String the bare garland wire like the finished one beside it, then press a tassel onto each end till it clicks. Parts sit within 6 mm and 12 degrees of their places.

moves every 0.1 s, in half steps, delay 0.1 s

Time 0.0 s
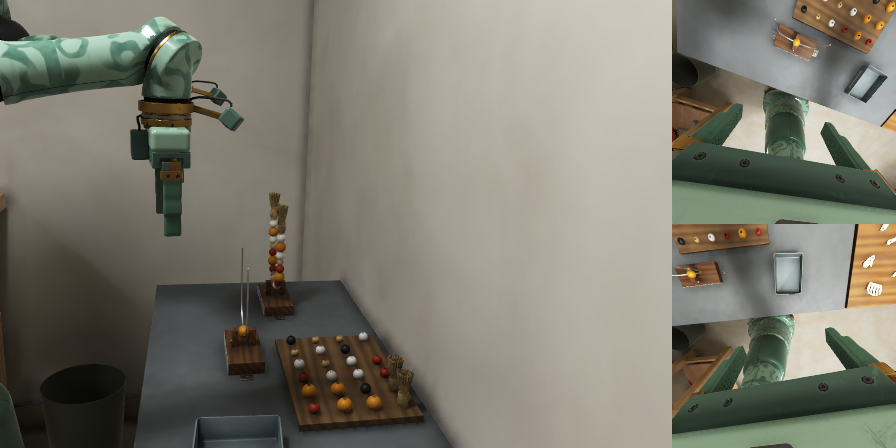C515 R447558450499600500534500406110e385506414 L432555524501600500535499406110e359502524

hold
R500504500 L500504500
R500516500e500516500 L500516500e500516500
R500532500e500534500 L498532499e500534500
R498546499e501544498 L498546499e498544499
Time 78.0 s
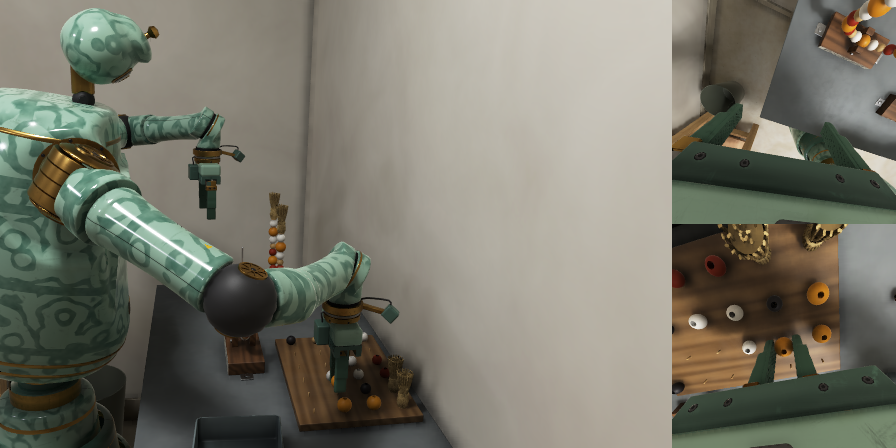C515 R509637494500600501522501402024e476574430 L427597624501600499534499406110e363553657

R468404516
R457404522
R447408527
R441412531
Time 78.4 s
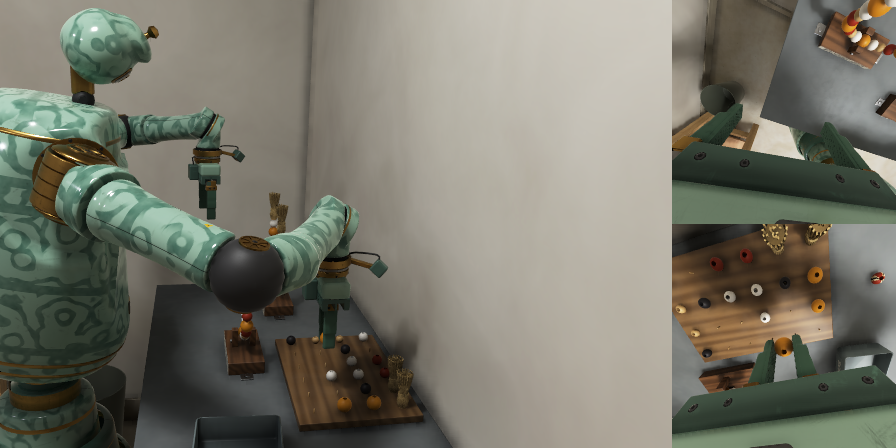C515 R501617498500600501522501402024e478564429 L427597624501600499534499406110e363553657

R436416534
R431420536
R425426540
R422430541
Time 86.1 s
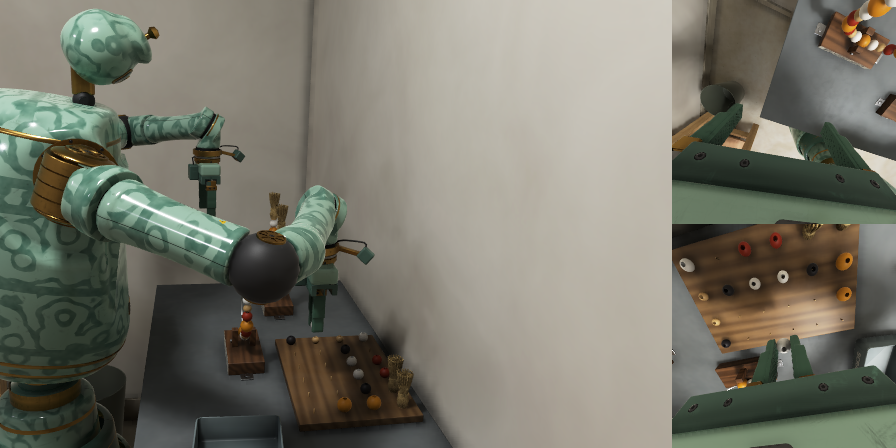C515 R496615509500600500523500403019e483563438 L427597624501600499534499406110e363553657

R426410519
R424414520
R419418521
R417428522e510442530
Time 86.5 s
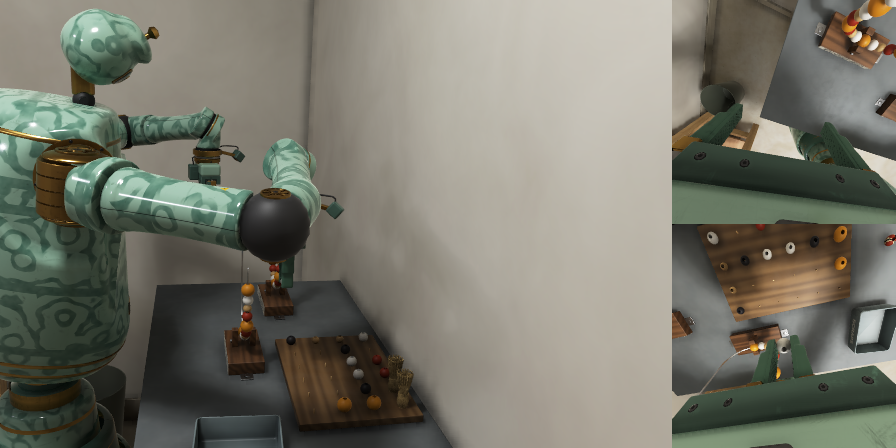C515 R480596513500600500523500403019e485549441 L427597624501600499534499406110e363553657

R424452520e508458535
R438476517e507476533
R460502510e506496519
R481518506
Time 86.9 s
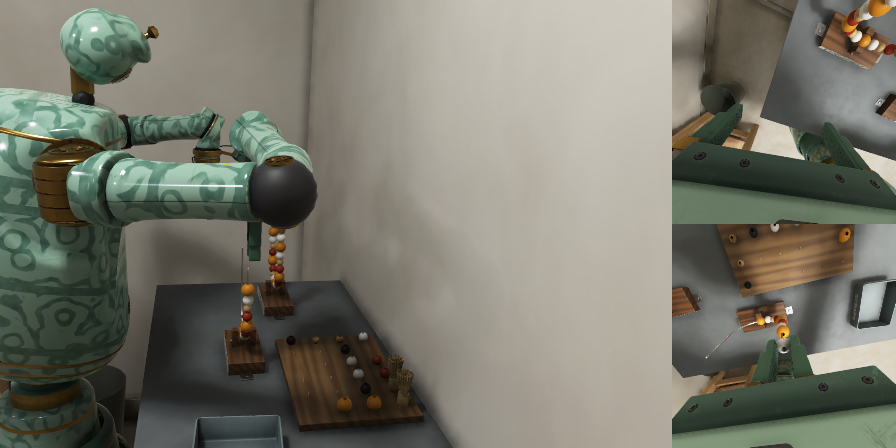C515 R467591517499600500523500403019e487544447 L427597624501600499534499406110e363553657

R493516502
hold
R498500499
hold
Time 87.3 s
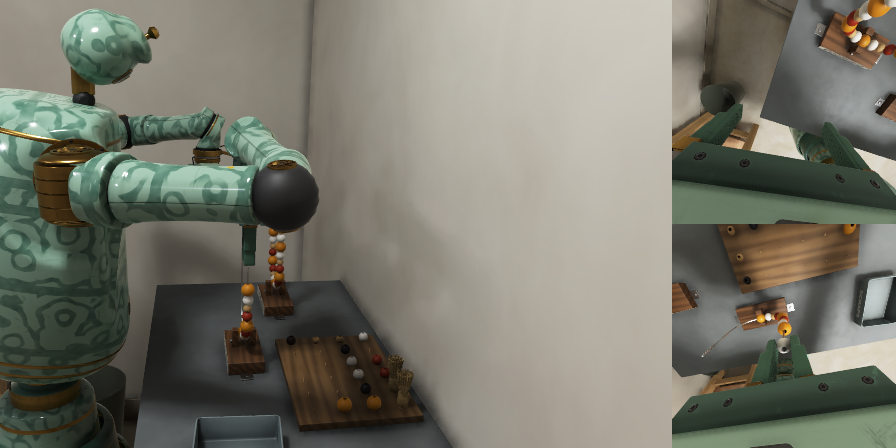C515 R466593517499600500523500403019e487545448 L427597624501600499534499406110e363553657

hold
R500504500
R500510500
R500512500
R498510499
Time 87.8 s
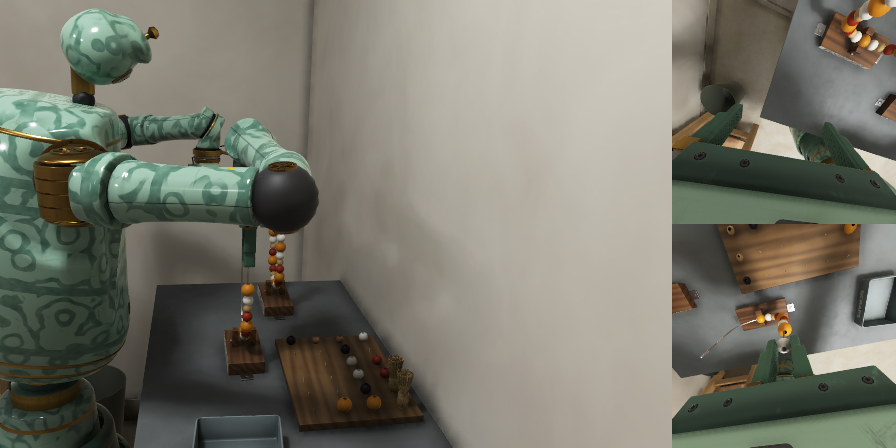C515 R466594517499600500523500403019e487546448 L427597624501600499534499406110e363553657

R498510499
R501510498
R501506498
hold
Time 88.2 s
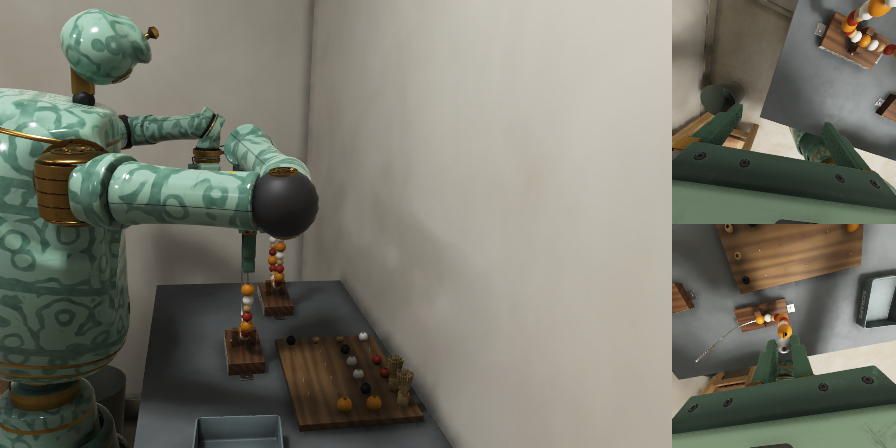C515 R467596517499600500523500403019e487548447 L427597624501600499534499406110e363553657

hold
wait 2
R498508499
R498516499
R500514500
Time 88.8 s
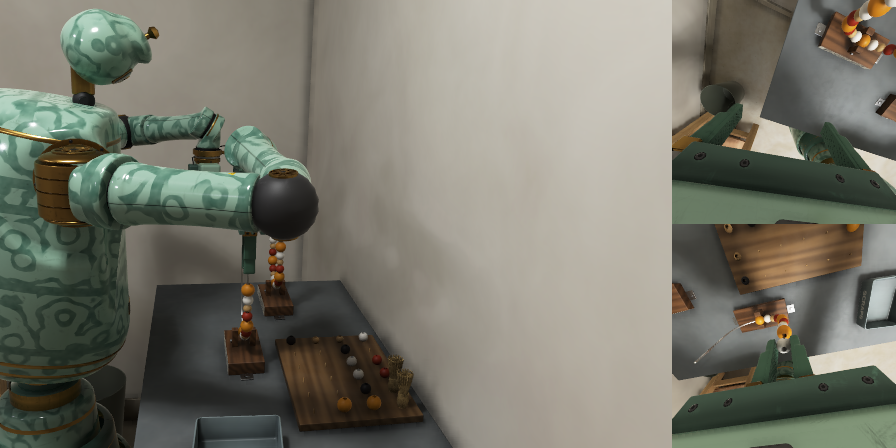C515 R466598517499600500523500403019e487549447 L427597624501600499534499406110e363553657

R500508500500500500513
hold
hold
hold
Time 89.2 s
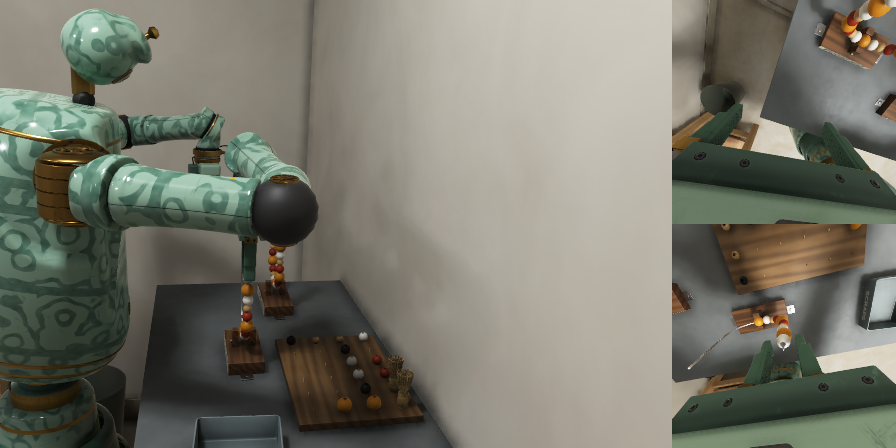C515 R466599517499600500523500403032e487550447 L427597624501600499534499406110e363553657

R498496499
R498484499
R502470501
R512462502
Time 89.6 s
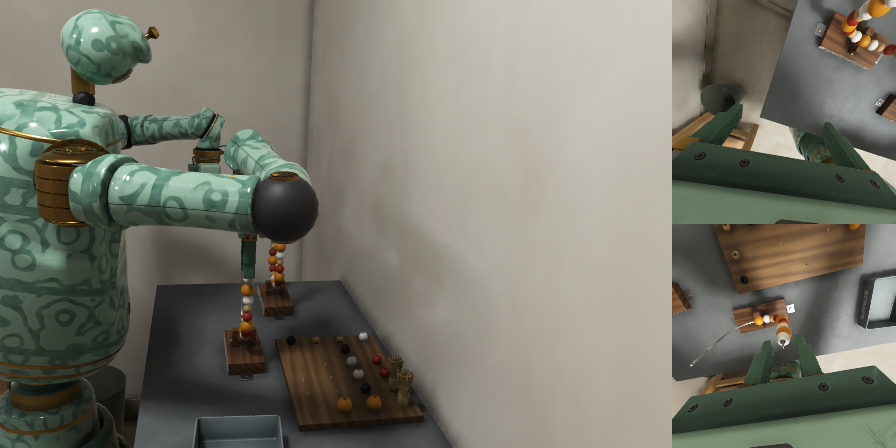C515 R467596517499600500523500403032e487547447 L427597624501600499534499406110e363553657

R527466502
R552492503e498510493
R573520506
R585544507
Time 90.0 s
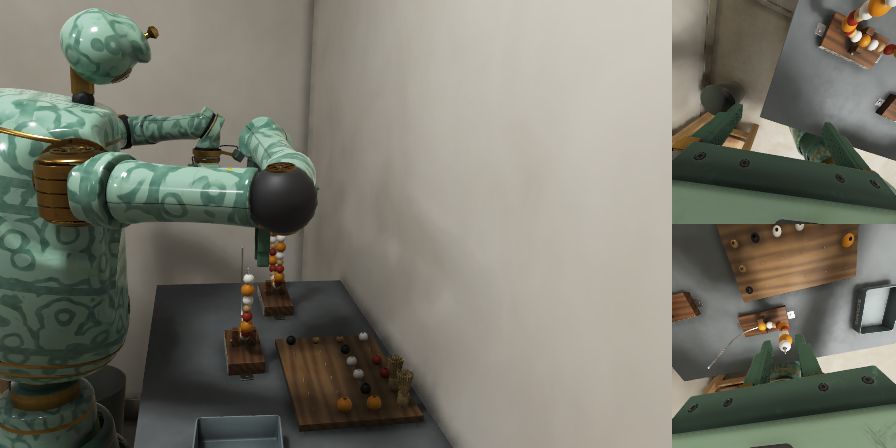C515 R477594518499600500523500403032e487548447 L427597624501600499534499406110e363553657

R589558508501500498500
R587566507
R583570506
R581574505e494564515
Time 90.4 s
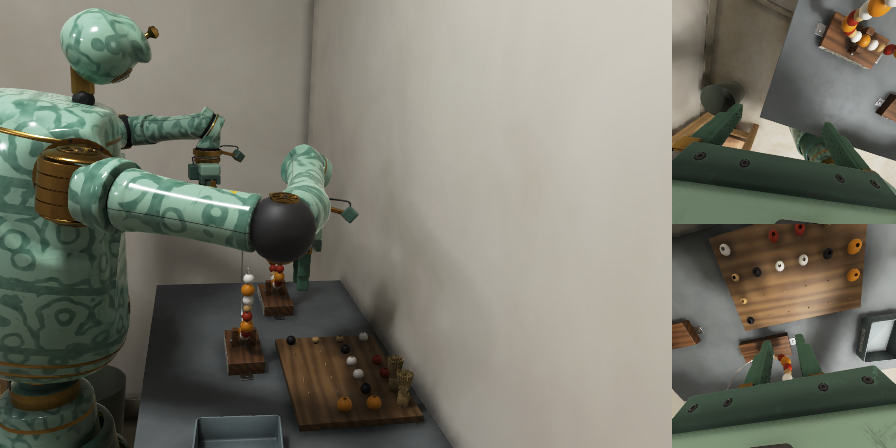C515 R495608519498600500523500403032e487559448 L427597624501600499534499406110e363553657

R579576506
R574582507
R568584506
R556580504
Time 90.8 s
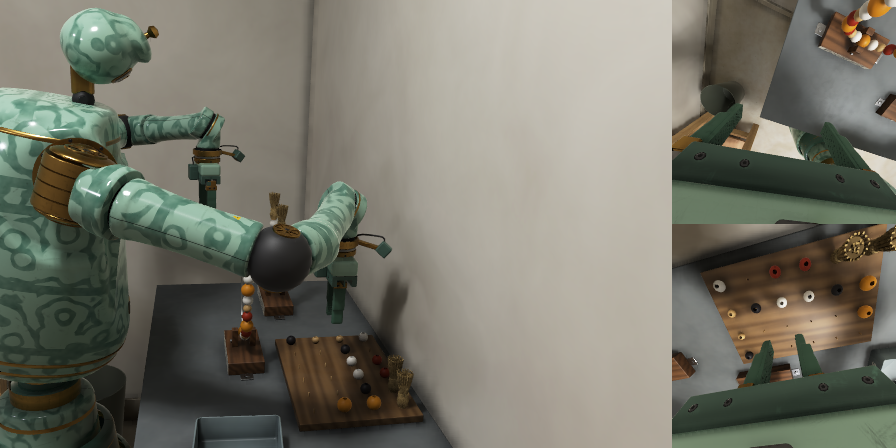C515 R511624521498600500523500403032e485571453 L427597624501600499534499406110e363553657

R542572503
R525554503
R510536502
R504518501
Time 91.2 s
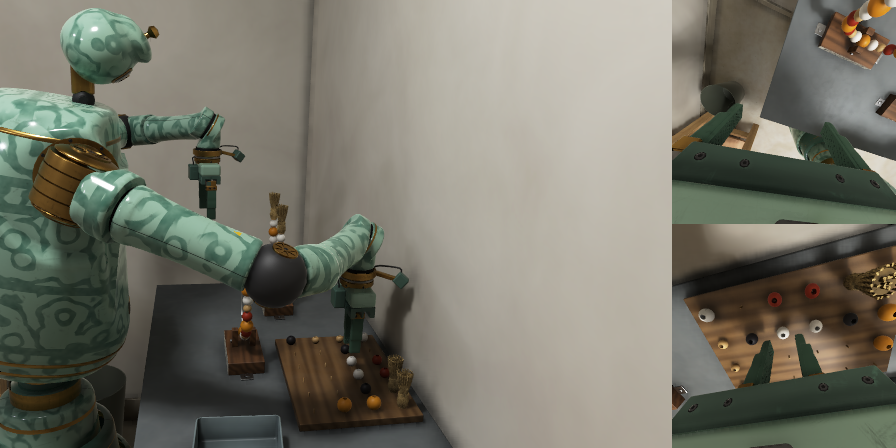C515 R517636521499600500523500403032e484577457 L427597624501600499534499406110e363553657

hold
hold
R498498499
hold
hold
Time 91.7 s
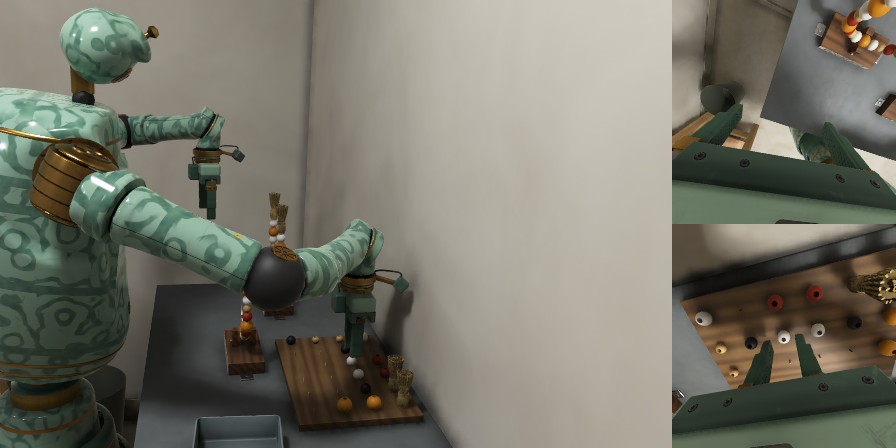C515 R517637521499600500523500403032e483577457 L427597624501600499534499406110e363553657

hold
R500514500
R500526500
R498530499
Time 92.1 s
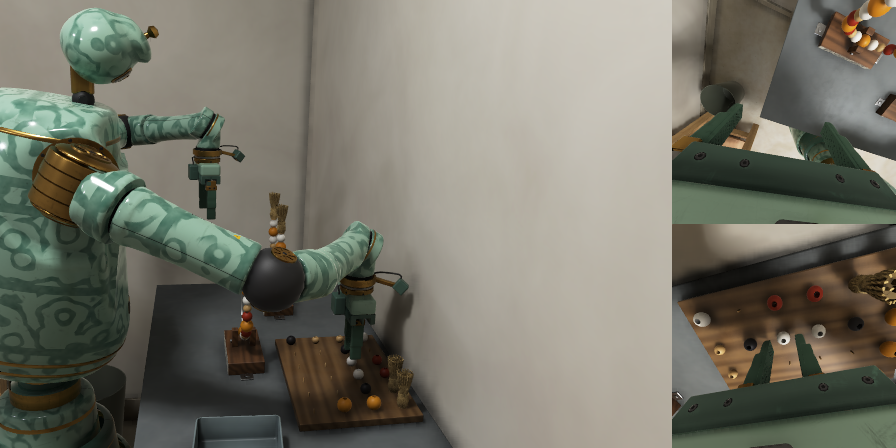C515 R517640521499600500523500403032e483579458 L427597624501600499534499406110e363553657

R498526499
R498516499
R500506500
hold
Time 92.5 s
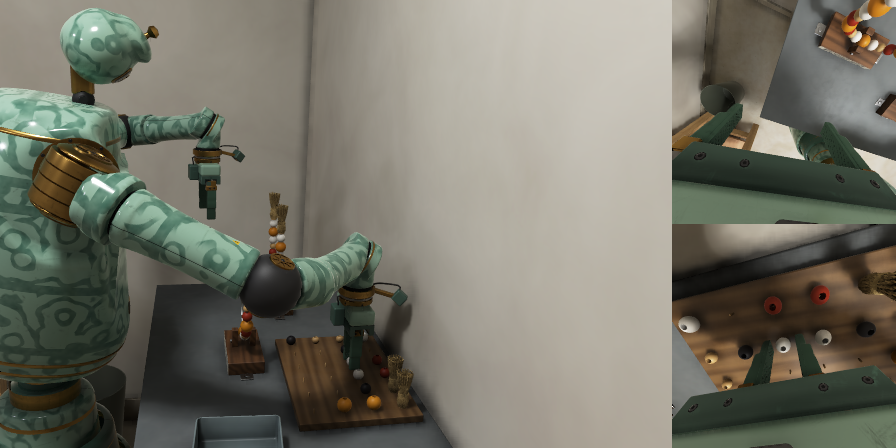C515 R517644521499600500523500403032e482581458 L427597624501600499534499406110e363553657

hold
R498500499500500500468
hold
hold
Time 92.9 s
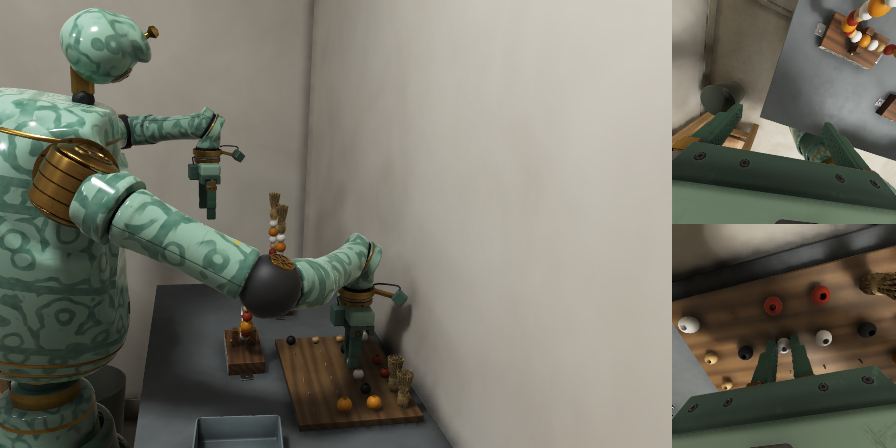C515 R517644521499600500523500403019e482581458 L427597624501600499534499406110e363553657

hold
R500496500
R498480499
R493460502
R477434510
R456414520
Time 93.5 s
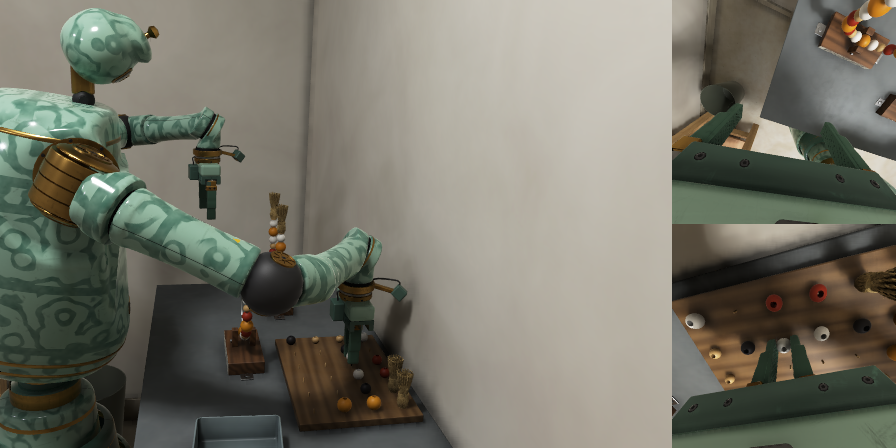C515 R516638522500600500523500403019e483577457 L427597624501600499534499406110e363553657

R438408528
R430412533
R425418536
R422420537
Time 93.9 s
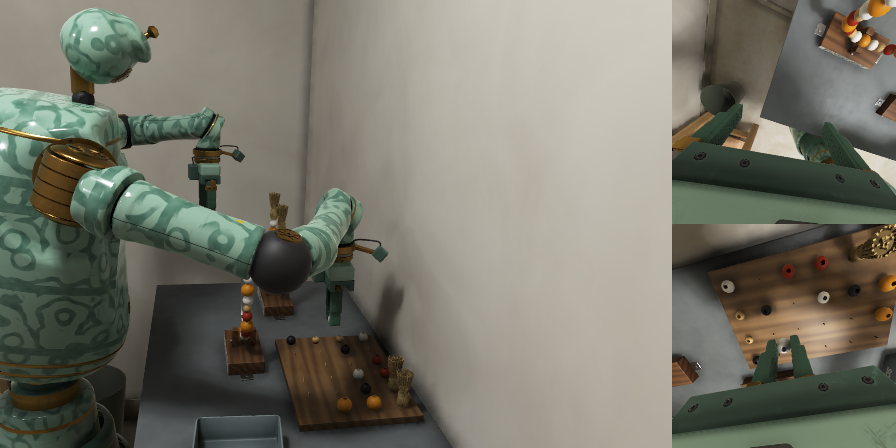C515 R503620528500600500523500403019e487567458 L427597624501600499534499406110e363553657

R418422537
R415426538
R414428540e507446543
R412432541
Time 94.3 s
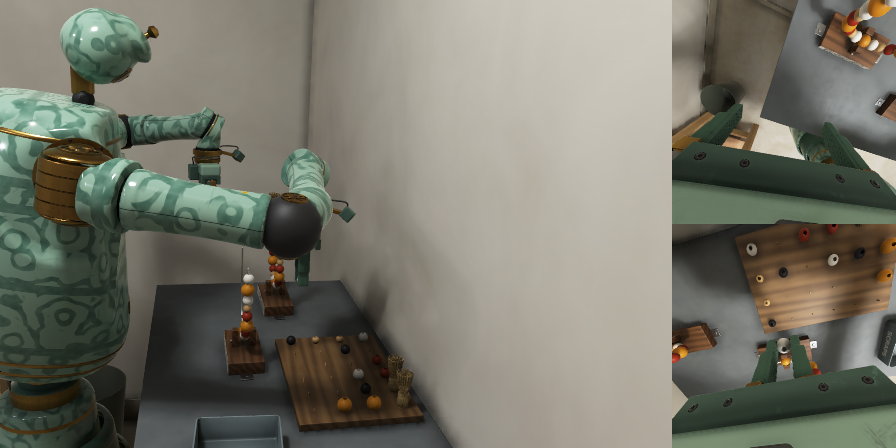C515 R486604536500600500523500403019e489555465 L427597624501600499534499406110e363553657

R409436543
R409444543
R415460538
R428480533e491476552
